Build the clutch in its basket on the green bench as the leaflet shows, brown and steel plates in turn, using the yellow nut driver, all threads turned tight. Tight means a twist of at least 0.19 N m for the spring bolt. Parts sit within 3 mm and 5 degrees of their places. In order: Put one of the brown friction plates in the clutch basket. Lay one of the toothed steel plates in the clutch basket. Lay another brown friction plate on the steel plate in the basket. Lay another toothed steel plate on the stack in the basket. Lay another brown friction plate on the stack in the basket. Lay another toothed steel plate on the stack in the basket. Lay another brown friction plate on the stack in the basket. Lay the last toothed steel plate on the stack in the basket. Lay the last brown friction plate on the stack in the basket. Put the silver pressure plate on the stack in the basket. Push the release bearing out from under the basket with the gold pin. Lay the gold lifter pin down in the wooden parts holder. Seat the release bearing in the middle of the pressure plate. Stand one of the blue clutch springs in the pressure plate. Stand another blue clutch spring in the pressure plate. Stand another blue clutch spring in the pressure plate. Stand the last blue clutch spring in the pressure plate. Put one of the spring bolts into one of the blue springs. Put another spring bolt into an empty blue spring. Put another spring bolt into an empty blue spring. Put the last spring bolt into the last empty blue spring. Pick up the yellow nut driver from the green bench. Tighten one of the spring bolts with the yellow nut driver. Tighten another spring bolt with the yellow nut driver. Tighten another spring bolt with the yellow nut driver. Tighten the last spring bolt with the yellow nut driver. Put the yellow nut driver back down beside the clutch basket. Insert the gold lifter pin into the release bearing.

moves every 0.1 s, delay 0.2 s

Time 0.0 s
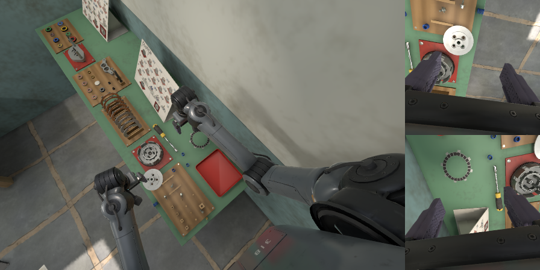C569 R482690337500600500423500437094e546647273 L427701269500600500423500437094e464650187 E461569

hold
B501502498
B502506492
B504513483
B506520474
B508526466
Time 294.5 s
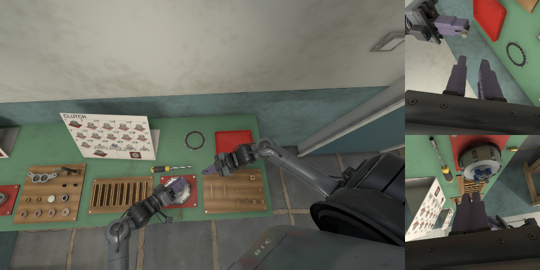C568 R498709289425564481531508405004e604641257 L478700279568537564442580516022e448647169 E461569

R477497500519488513500
R485497500513492509500
R493499500506496504500
R498500501502499501500
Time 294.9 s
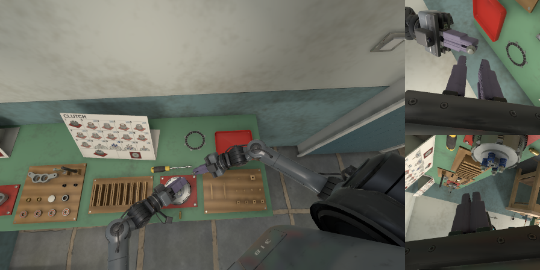C568 R487708289416551481545544422004e600642260 L478700279568536564442580516022e448647169 E461569

R500500500
hold
hold
hold
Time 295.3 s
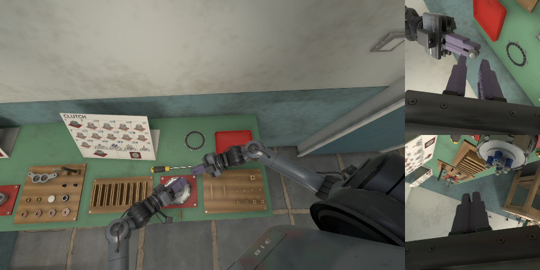C568 R486708289416550481545548425004e599642261 L478700279568536564442580516022e448647169 E461569

L504502503499500501500
L507504506498500502500
L510505509497500503500
L511506511497500503500
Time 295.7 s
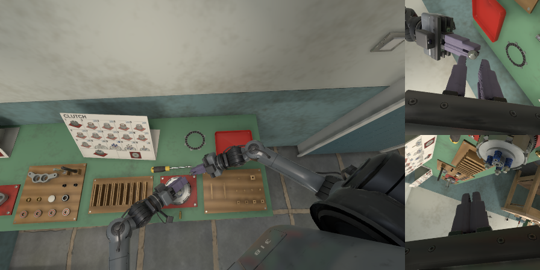C568 R486708289416550481545548425004e599642261 L479701280567538563441579515022e449647170 E461569

L510506510498500502500
L508505507
L506503504
L504502503
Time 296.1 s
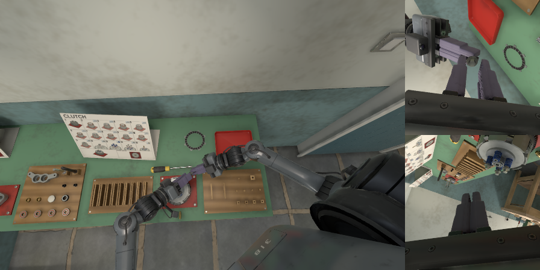C568 R486707289416550481545548425004e599642260 L484704285566542562438578513022e451648173 E461569

hold
hold
L500500500500500500478
hold
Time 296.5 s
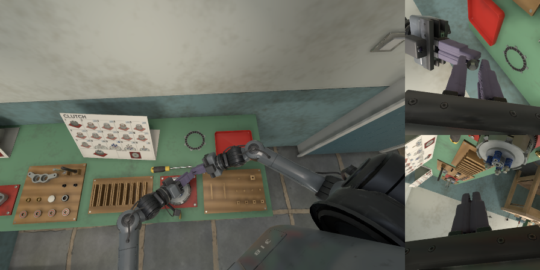C568 R486708289416550481545548425004e599642261 L485704285566542562438578512022e452648174 E461569

L500500500
hold
hold
hold
hold
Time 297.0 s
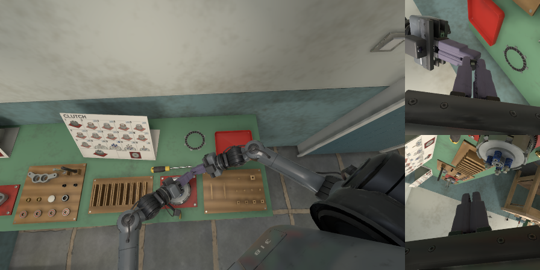C568 R486707289416550481545548425004e599642261 L485704285566542562438578513010e452648174 E461569

hold
R500500500500500500514
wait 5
R504498501 L497498497
R511494502 L491495492
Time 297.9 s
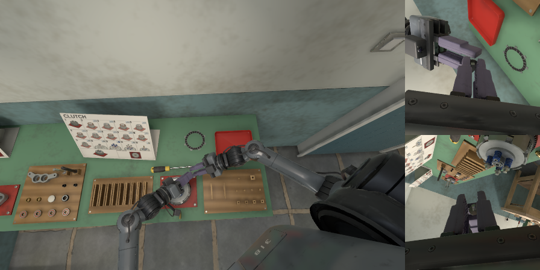C568 R486707289416550481545548425018e599642261 L485704285566542562438578512010e452648174 E461569

R519492503499502498500 L484493484498497500500
R526492504498507495500 L477492475496493501500
R530499502496513490540 L474496471491486501500
R529508500494520484540 L476503473485479501500
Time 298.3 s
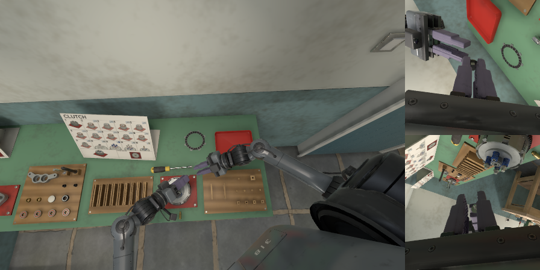C568 R494704290417553485543545422018e606639258 L478701279562545564437578507010e450647165 E461569

R526513500492525481540e507494459 L481509480480474501500
R525513500491527480540e499496459 L486513488477473500500
R524513500490528480540 L490515495476474500500
R523512501490528481540 L493515499475475500500
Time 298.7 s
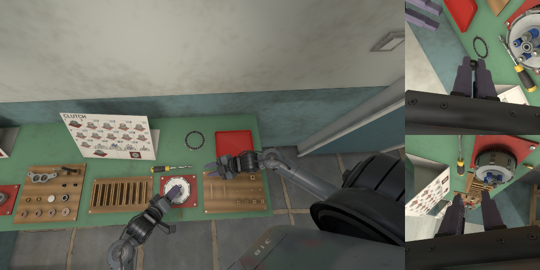C568 R506709290432573504523526406043e610636243 L469704269538564566442573463010e460646151 E461569

R523512499489528482536 L496516502474475500500
R523511497489528482500 L498517505474476501500
R522510497488528481500 L501517508474477501500
R521510497488528482500 L503517509473477502500
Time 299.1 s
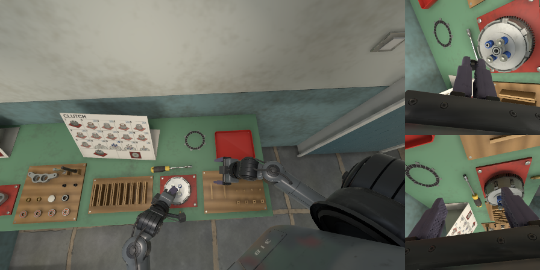C568 R517714290459590514486509401093e605636230 L467712270517586548464550421010e470648158 E461569

R520509497488528483500 L505517511473478503500
R520508496488528483500 L506517512474478503500
R515507496489524485500 L505518511479482503500
R511505497492517489500 L503521507487489502500
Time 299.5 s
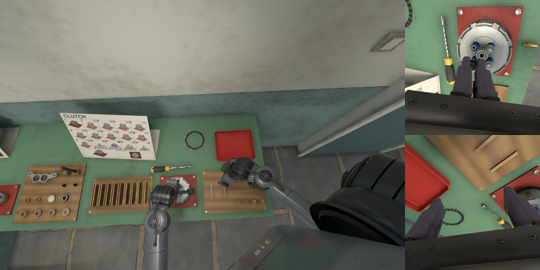C568 R526718288488599507447500415093e597638227 L468719274503599513495513401010e470650177 E461569

R506503497495510494500 L501521502493495501500
R503502498 L501517500
L501510501
hold
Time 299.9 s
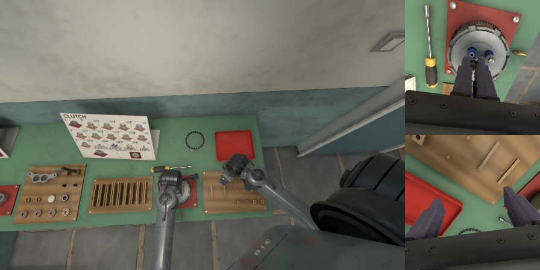C568 R530719287500600499433499426093e593640227 L469728275500600500506500400010e469649188 E461569

hold
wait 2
L500501500
hold
L499502500
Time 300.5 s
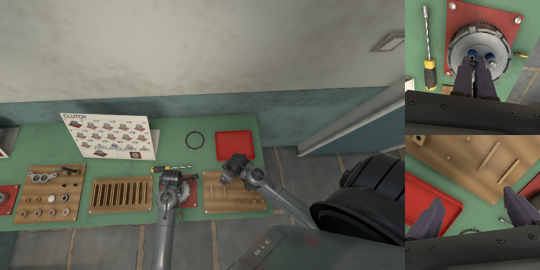C568 R529719287500600500433499426093e593640228 L470729276500600500505500400010e469649189 E461569

L499504500
L500505500
L500505500500500501500
L500505501
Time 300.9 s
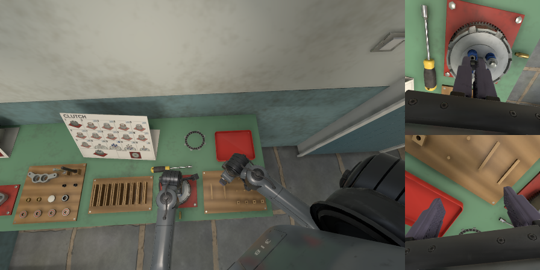C568 R529719287500600500433499426093e593640228 L469730276500600500505500400010e468649189 E461569

L500505500
L500500500
hold
hold
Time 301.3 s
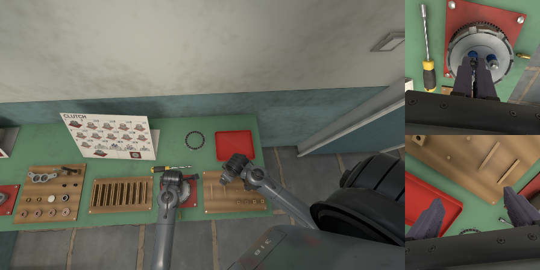C568 R529719287500600500433499426093e593640228 L469732276500600500505500400010e468649190 E461569

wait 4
L500502500
L500503500
L500504500
hold
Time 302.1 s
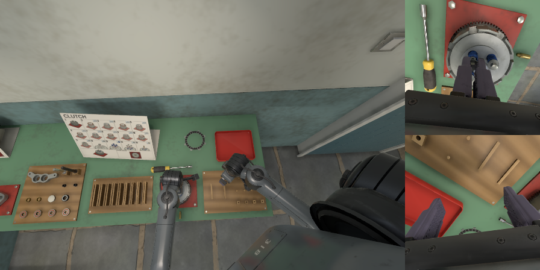C568 R529719287500600500433499426093e593640228 L469731276500600500505500400010e468649190 E461569

L500503499
L500503500
hold
L501503499
hold
L498501499
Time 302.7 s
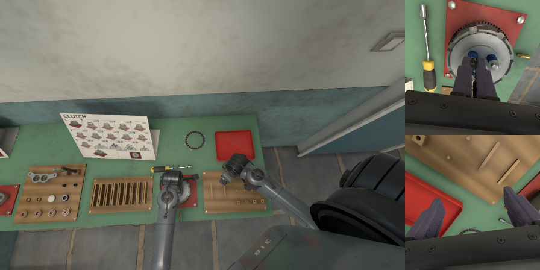C568 R529719287500600500433499426093e593640228 L469732276500600500505500400010e468649190 E461569

L498501500
L499502500
L500503500
L500503500
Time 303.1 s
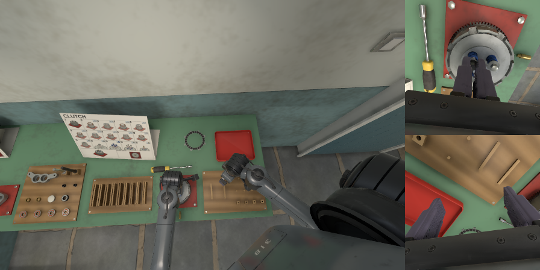C568 R529719287500600500433499426093e593640228 L469732276500600500505500400010e468649190 E461569

L500503500500500499500
L500503500
L500503500
L500504500
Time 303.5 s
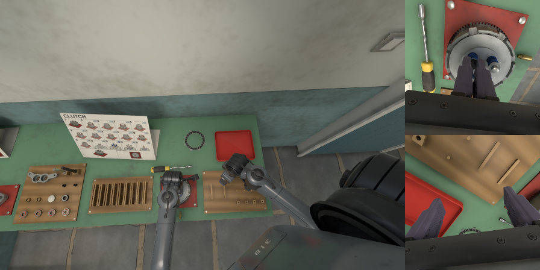C568 R529719287500600500433499426093e593640228 L469734276501600500505500400009e468649190 E461569

L500505499
L500504499
L500503499
hold
L500503498499500500500
L500500500500500500500
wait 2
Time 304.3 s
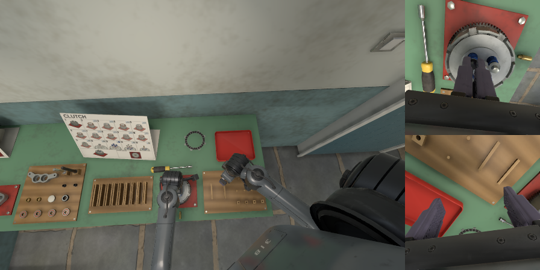C568 R529719287500600500433499426093e593640228 L469734276501600500505500400008e469649190 E461569

hold
hold
L500500500500509500500
L500500500500520500500
L500500500500533500500
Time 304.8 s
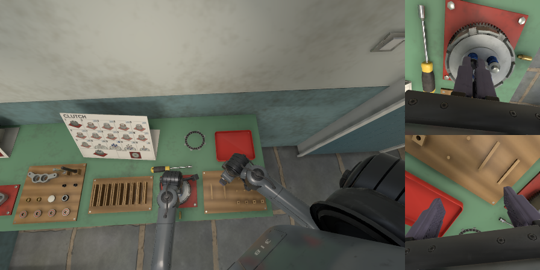C568 R529719287500600500433499426093e593640228 L469734276501600500503500400008e468649190 E461569

L500500500500542500500
L500500500500546500500
L500500500500547501500
L500500500500547501500
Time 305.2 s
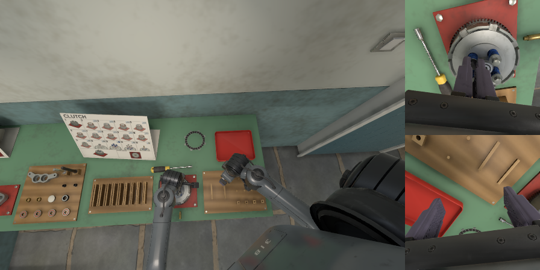C568 R529719287500600500433499426093e593640228 L469734276501600500452500412008e463648192 E461569

L500501499500547500500e480494512
L500501499500547500500
L500501499500547500500
L500501499500546501500
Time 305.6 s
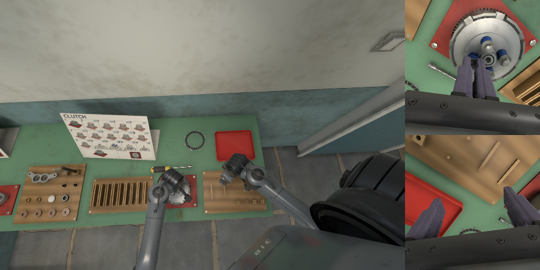C568 R529719287500600500433499426093e593640228 L469734276501600500406500466008e455646197 E461569

L500501499500544501500
L500501499499534500500
L499501499499522500500
L499501499500511501500
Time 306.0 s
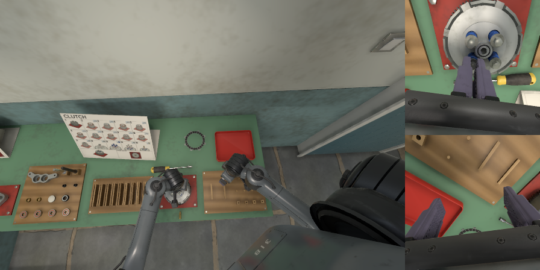C568 R529720287500600500433499426093e593640228 L470734276500600500405500532008e448643202 E461569

hold
hold
L499501499500499500510
L499501499500499500506
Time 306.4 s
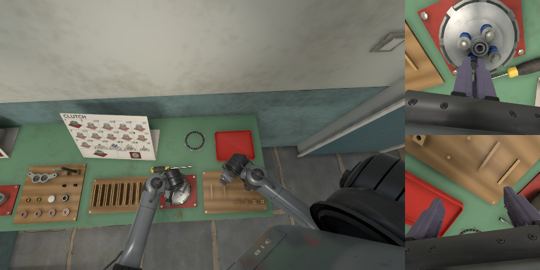C568 R529719287500600500433499426093e593640228 L469734276500600500411500546008e447642203 E461569

hold
hold
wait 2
L501498501
L500491501500500500500
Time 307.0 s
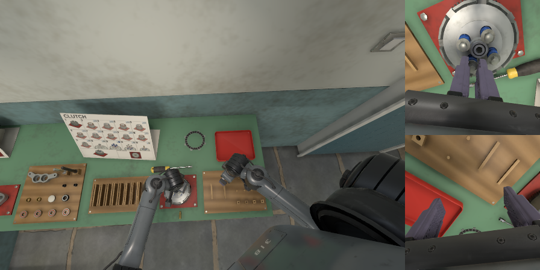C568 R529719287500600500433499426093e593640228 L469734276499600499411500545014e447642203 E461569

L501482500
L500471500
L500464500e509504498
L500469501
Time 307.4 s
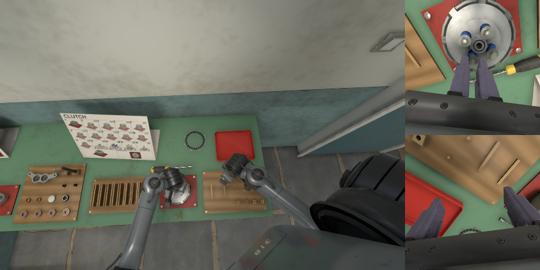C568 R529719287500600500433499426093e593640228 L469726276500600500411500546014e448643201 E461569

L499480501
L500490500e511502500
Le507502499
hold
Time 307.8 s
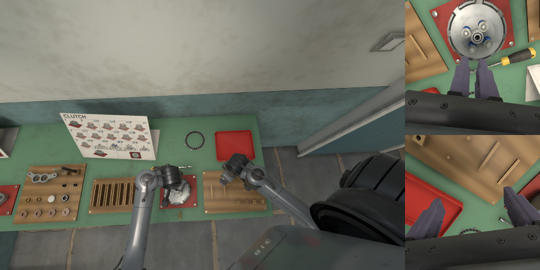C568 R529719287500600500433499426093e593640228 L469716276500600500411500546014e452644201 E461569

hold
B500500501
B499500508
B498501520
B496502534
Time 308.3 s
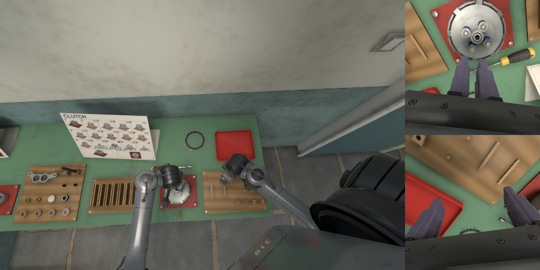C568 R529719287500600500433499425093e593640228 L469716276499600500411500545014e453645200 E461569

B495502548
B494502558
B493502566
B492503571
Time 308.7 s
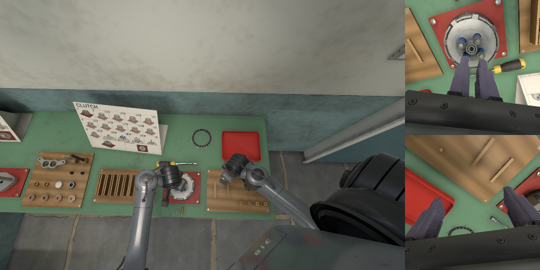C569 R527722286500600500437499423093e594643231 L468719272500600499409500541014e455647194 E461569

B492503572
B493503570
B493502566
B494502559
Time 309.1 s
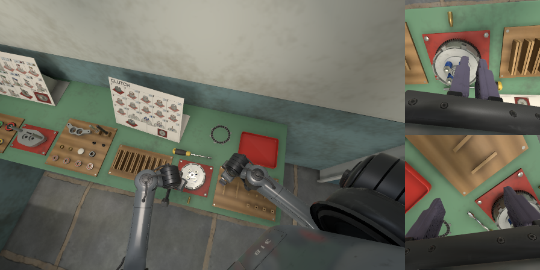C568 R531720285500600500436499423093e597641229 L471717271500600499409500542014e458645193 E461569

B495502548
B496502536
B497501522
hold
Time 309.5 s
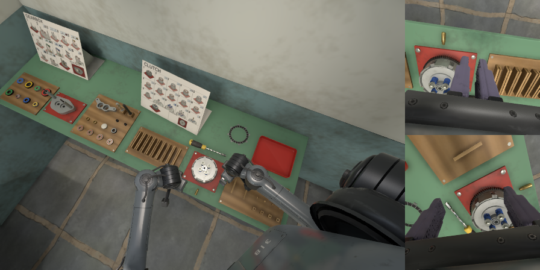C569 R530721281500600500434500425093e595642224 L470718269500600500410500544014e455647193 E461569

hold
hold
hold
R499500502500500500460
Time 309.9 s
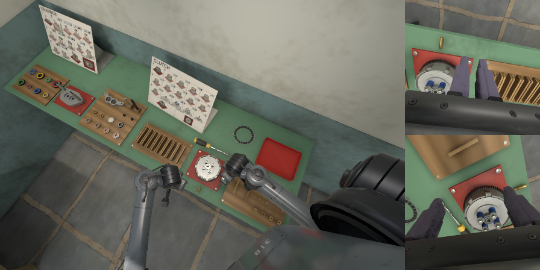C569 R532721285500600500433500426093e595642225 L471718273500600500411500546014e454646198 E461569

R495500515502497498460
R489500530504494496460
R482502548504492496464
R475505558503490496500
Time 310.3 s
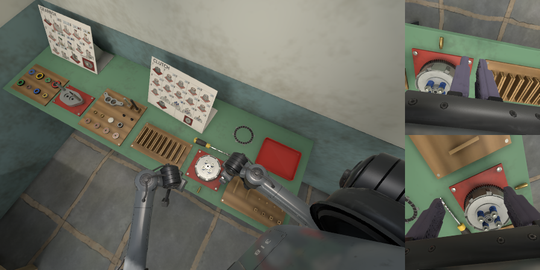C569 R530721289502600502436502424081e595644233 L471718273499600499411500546014e455646198 E461569

R471510561501489498500
R470515561499490500500
R469520557497490503500
R470523550496491504500
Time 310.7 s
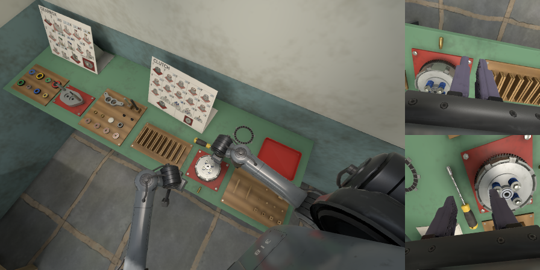C569 R519724314505600505448507415052e577651252 L471718273499600500411500546014e455646198 E461569

R480524532497494504500
R491523515498497502500
R499515503
R501505500
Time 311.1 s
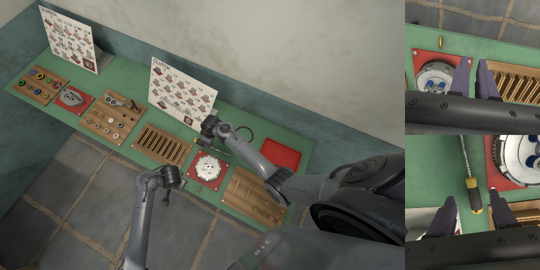C569 R508734332500600500457500410052e562650267 L471717273499600500411500546014e455646198 E461569

hold
hold
R500511500
R500523500
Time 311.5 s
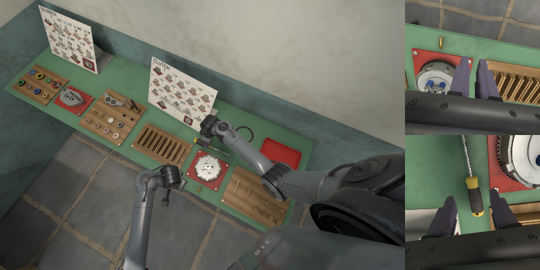C569 R508737332500600500458500409052e562650268 L471718273499600499411500546014e455646198 E461569

R500532500
R500536500501500501500
R500533500
R501527500
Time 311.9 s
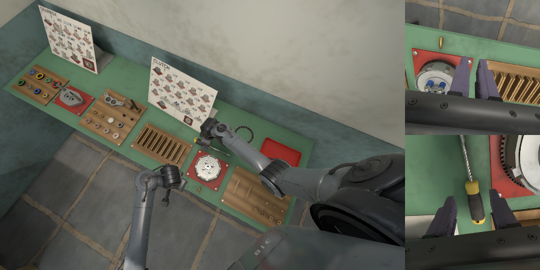C569 R508748332500600500458500409052e558648274 L471718273499600499411500546014e455646198 E461569

R500519500
R500512500
R500506500
hold
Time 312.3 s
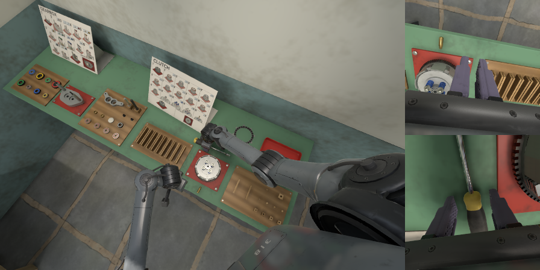C569 R508759332500600500458500409052e553646279 L471718273499600500411500546014e455646198 E461569

hold
R500500499500500500460
R500500499500500500460
R500500500500500500460
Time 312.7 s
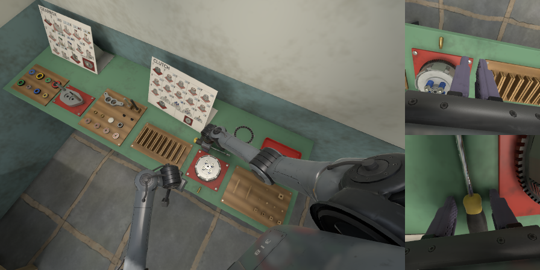C569 R508760332500600501458500409052e553645280 L471718273499600499411500546014e455646198 E461569

R500500500500500500460
R500500500500500500464
hold
hold
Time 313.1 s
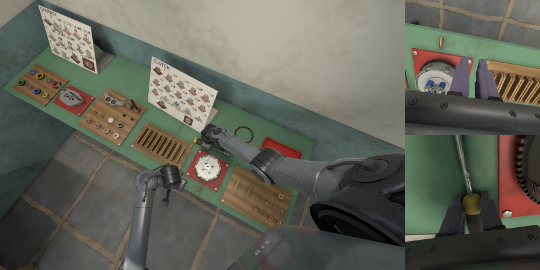C569 R508760332500600501458500409026e553645280 L471718273499600499411500546014e455646198 E461569

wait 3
R500487500
R500472500
R501458500
R500447500
R499442501
